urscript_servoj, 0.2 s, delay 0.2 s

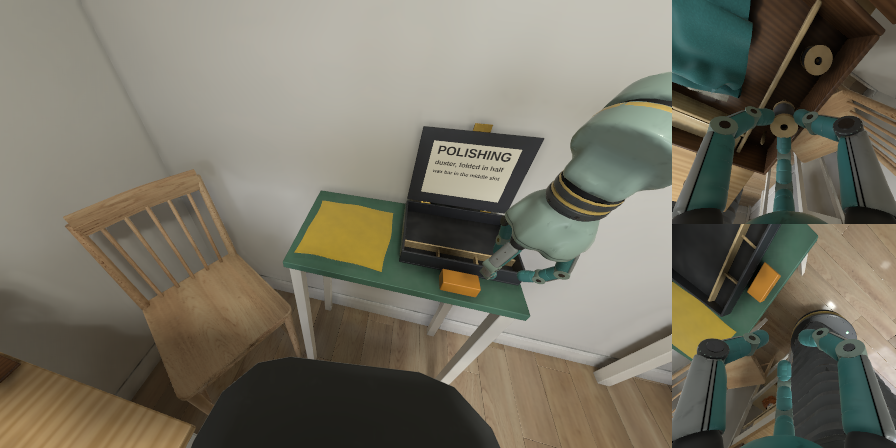R joints 113 55 -91 131 -115 113 39, 389 -233 226, 17 0 -98, -98 0 -17, 40, tips 0 -28 147, 24 14 147, -24 14 147. L joints 77 100 -85 59 -116 102 -21, 201 788 82, 0 0 -100, 62 78 0, 26, tips 0 21 145, 18 -10 145, -18 -10 146. Torso joints 309. Base. Camera 106 11 550, 73 8 -68, 11 -99 0
servoj([1.9747, 0.9555, -1.5876, 2.2891, -2.0076, 1.9708, 0.6878]) # right
rq_move(182) # right
set_thumb([0.000, -0.028, 0.147]) # right
set_index([0.024, 0.014, 0.147]) # right
set_middle([-0.024, 0.014, 0.147]) # right
servoj([1.3474, 1.7398, -1.4811, 1.0235, -2.0228, 1.7812, -0.3732]) # left
rq_move(208) # left
set_thumb([0.000, 0.021, 0.145]) # left
set_index([0.018, -0.010, 0.145]) # left
set_middle([-0.018, -0.010, 0.146]) # left
set_torso([0.309])
set_base([0.000, 0.000, 0.0000])

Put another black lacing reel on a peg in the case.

rq_move(181) # right
set_thumb([0.000, -0.029, 0.147]) # right
set_index([0.025, 0.014, 0.147]) # right
set_middle([-0.025, 0.015, 0.147]) # right
servoj([1.3484, 1.7349, -1.5301, 1.0201, -1.9737, 1.7262, -0.3521]) # left
rq_move(235) # left
set_thumb([0.000, 0.010, 0.141]) # left
set_index([0.004, -0.002, 0.138]) # left
set_middle([-0.005, -0.002, 0.140]) # left
set_base([0.000, 0.000, -0.0002])
